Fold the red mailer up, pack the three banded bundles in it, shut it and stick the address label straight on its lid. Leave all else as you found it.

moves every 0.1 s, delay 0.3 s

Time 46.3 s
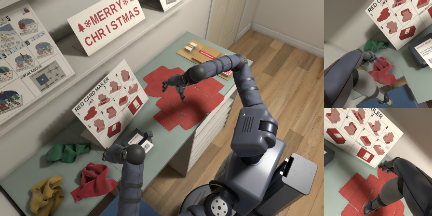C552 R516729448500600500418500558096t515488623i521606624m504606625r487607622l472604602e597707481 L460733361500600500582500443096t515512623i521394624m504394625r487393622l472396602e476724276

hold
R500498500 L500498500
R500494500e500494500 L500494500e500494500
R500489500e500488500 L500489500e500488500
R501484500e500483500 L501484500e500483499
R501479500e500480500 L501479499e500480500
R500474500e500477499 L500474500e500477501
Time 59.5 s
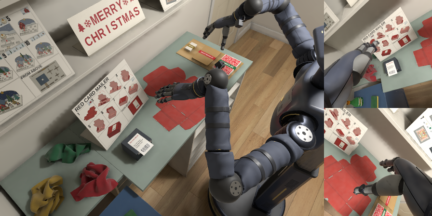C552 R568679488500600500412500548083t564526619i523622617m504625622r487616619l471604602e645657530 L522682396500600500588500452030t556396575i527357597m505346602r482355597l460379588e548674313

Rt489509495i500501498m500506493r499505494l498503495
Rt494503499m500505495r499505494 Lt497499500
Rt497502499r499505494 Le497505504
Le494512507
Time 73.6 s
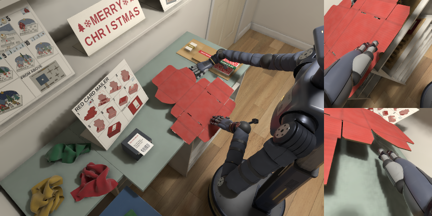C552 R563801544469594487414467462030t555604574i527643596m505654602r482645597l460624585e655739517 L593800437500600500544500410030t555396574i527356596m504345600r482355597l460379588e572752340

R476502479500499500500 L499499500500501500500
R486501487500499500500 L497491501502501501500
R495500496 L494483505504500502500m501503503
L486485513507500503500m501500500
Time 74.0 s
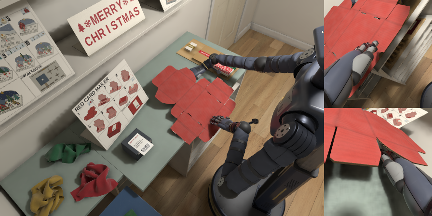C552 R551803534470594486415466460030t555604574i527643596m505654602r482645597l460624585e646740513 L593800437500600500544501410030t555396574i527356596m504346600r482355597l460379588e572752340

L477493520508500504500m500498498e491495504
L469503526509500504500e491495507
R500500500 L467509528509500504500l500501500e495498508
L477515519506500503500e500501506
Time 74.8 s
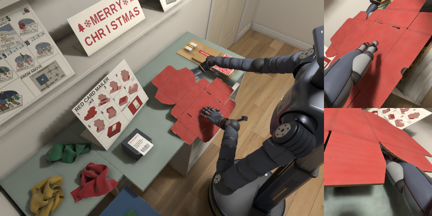C552 R547804531470594485415466459030t555604574i527643596m505654602r482645597l460624585e643740511 L577798451491598518542520411030t555396574i527356596m505346602r482355597l461381590e568750343

R491486493500485500500 Lm499505506r500501502e501501502
R492482489501482498500 Li500502502m500506508
R499482483503482496500 L500509499496500497500i500502503m500508509r501504505l500498496
R508482479505483494500e508494511 Lr502506507l500498496
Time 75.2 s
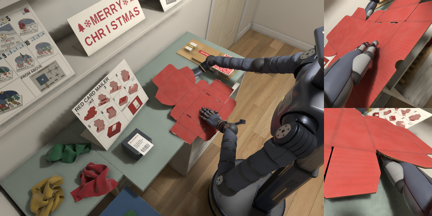C552 R547802529470594484417466455030t555604574i527643596m505654602r482645597l460624585e641739511 L577803452489597522542524412033t555396574i527355595m504342596r482352594l460379588e571752342

R516483478507485493500 Lm501510511r502507508l500498496
R524486478509490491500t499501500 Li500503504m501510512l499498495
R530489478511494490500 Lm501511512l500500499
R532491480511498490500t501500500 Lm501510512r502506507l500499499
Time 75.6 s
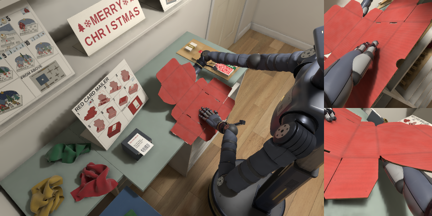C552 R547795523479596481431472434029t555604574i527643596m505654602r482645597l460624585e636733514 L576803452488596524542526413033t555396574i527355595m503342595r481352593l461379587e572752342

R532495482510501491500t504499499 Li500501501m501509510r501506507
R526500487508501494500t508498499 Li499501502m499508509r501505506
R519505491505500496500t509497499 Lm499509509r500505506l500500499
R514508494503500497500t509497500 Li499501501m498509510l500501500
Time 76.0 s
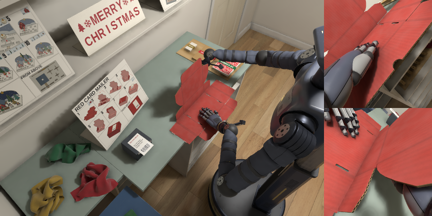C552 R559790514495600494435492424028t549606575i527643596m505654602r482645597l460624585e650733521 L577804452489597523541526413031t555396574i527356596m506345600r483355597l460378585e571752342

R512509495502499497500t509497500 Li499503503
R507506498t509497500 Li499502501r500504504
R500502502501499500500t510496500 Lm498509509
R490494514501501500500t509496501 Lr500503503
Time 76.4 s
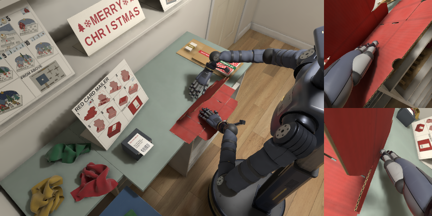C552 R568791510502600503433504426027t550606574i527643596m505654602r482645597l460624585e658732523 L576803452489597523541525412030t555396574i527357597m506346601r483356598l461378587e571752342

R481488527501504500500t508496501 Li500501499
R475489538501506500500 Li500500499m498508508r500502502
R477495542501506498500t501499501 Li500500498
R492496542502505495500t501499501e480486503 Li500499497
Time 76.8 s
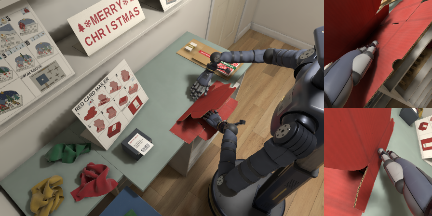C552 R569791511504600504433506426030t558604573i527643596m505654602r482645597l460624585e658732523 L577803452489597523541526413029t555396574i526358599m505347602r483357599l461380588e571752342

R509496539503505493500t495502500e493485507 Li501498496r500502502
R522496537503504491500t495502500e503487508 Li501498495
R526496534503503491500t495502500e506489508 Li501497494r500502502
R517497521502502494500 Li501497494m497509509r500502502
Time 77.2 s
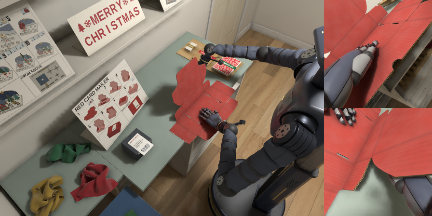C552 R562787528508600505427510432032t561601575i527643596m505654602r482645597l460624585e648727524 L576803452489597523541526412029t555396574i526357598m505347602r483356599l461380588e571752342

R505500507t499501500 Li500500499
Li500501502m498510510r500502502
Li500501503
Rt501500500 L499507498i500501503m498510511
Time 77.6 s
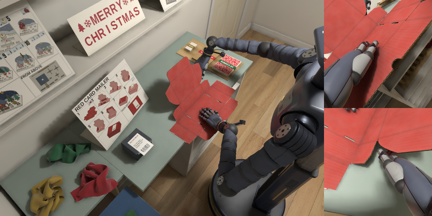C552 R572785541520598508426520436030t556603575i527643596m505654602r482645597l460624585e649723527 L577804452489597523541525412031t555396574i527355593m505346601r482355598l461379588e571752342

Rt499501500 Lm497511511r500502503
R499501501
Rt501500500 Lm497511512
R498501501t499500500
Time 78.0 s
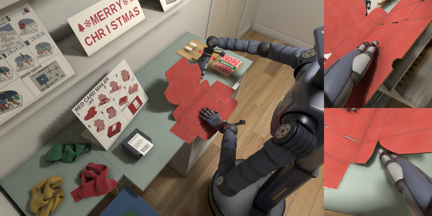C552 R572785541520598508426521436030t556604575i527643596m505654602r482645597l460624585e649723527 L577804452489597523541525412031t555396574i527355595m505346600r482355597l461379588e571752342

Lm498511512r500501501
hold
Lm498512512
R510505502501500503500
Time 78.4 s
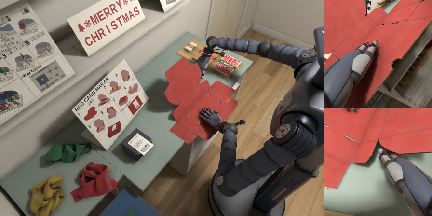C552 R571785541520598508426521436030t556604574i527643596m505654602r482645597l460624585e649723527 L577803452489597523541525412031t555396574i527356596m504346601r482355598l461379588e571752342

R528512503502501508500 Lr500502502
R541515503502501511500 Lm497512511
R542513500502501511500
R536507494502501506500 Lr500501501l500501501
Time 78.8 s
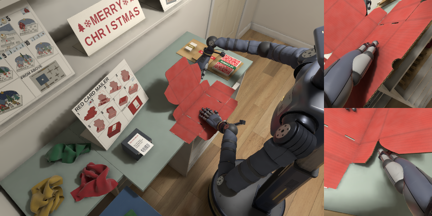C552 R573786541519598509426520436030t555604574i527644596m505654602r482645597l460624585e652723527 L577803452489597523541525412030t555396574i527356596m505346601r482355598l461379588e571752342

R528499486502501500500 Ll499498497
R522491482503502494500
R520484481504503490500i501500500
R517480479505506487500
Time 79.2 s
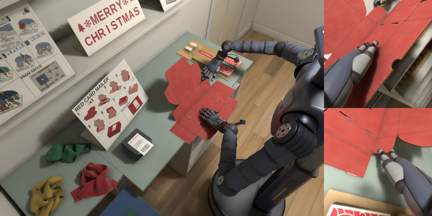C552 R590791541505599513422512438030t556604574i526644596m505654602r482645597l460624585e676724529 L577803452489597523541525412030t555396574i527356596m504346601r482356598l461379588e571752342

R512478474505509486500
R507479470505511487500i502500500 Lm498512512
R505482468504512488500
R503486466502515492500
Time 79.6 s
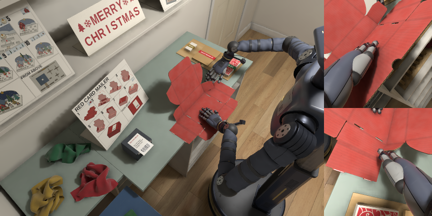C552 R599785533518597518421526444030t556604574i526643597m505654602r482645597l460624585e684717531 L577803452489597523541525412030t555396574i527356596m504346601r482355598l460379588e571752342

R500492464500517496500
R496497464500518499500i501501499e492507498 Li499501501
R492500466500519499500 Lm498513513
R489501467499519500500
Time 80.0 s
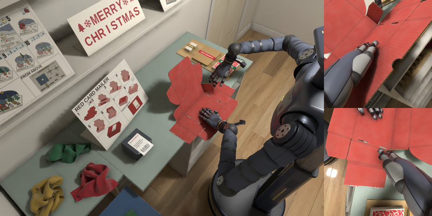C552 R603776519537591519418542461029t556604574i527643597m505654602r482645597l460624585e681717532 L577804452489597523541525412030t555396574i527356596m504346601r482355597l460379588e571752342

R487503469499519500500 Lr501501501
R485505473500519500500
R484505476500517500500i499500500m500501499
R483506481500515500500
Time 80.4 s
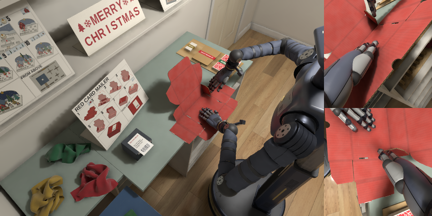C552 R600776503542591507411542486030t556604574i527643597m505654602r482645597l460624585e677721530 L577803452489597523541525412030t555396574i527356596m504346601r482355598l460379588e571752342

R482508486500513500500m501501498
R481509490500511500500m501502498 Lm498513513l500501501
R481509491500511500500 Lm498514513l500498497
R485507493500509500500m501500499 Li500501501r500500501
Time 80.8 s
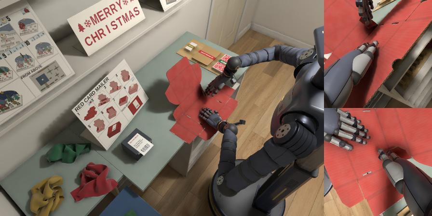C552 R594777492542591496410542510030t556604574i527644597m504654602r482645597l460624585e668729526 L577803452489597523541525412030t555396574i527356597m504346601r483355598l460379588e571752342

R492504497m501501498
R504497502500499500500
R518489508499495500500m501500500
R523483515500493502500m500499501
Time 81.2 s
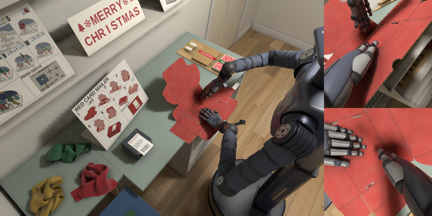C552 R587781488541591490413542524030t556604574i527644597m504655601r482645597l460624585e661734522 L577803452489597523541525412030t555396574i527357597m504346602r483355598l461380589e571752342

R520479522501491505500
R511479523501490508500m499499501 Lr500500499
R501481520501489510500
R494485512500488510500
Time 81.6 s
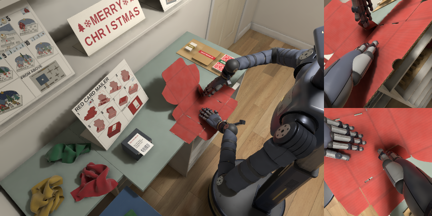C552 R593777491540591492411541519030t556604574i527644597m505654601r482645597l460624585e667731525 L577803452489597523541525412030t555396574i527357597m504347602r482355598l461379588e571752342

R488490502499488509500 Li500499500
R485493496499488508500 Lm498513513
R484493495499488508500 Lr500499498
R485493495500488509500 Lr500499497
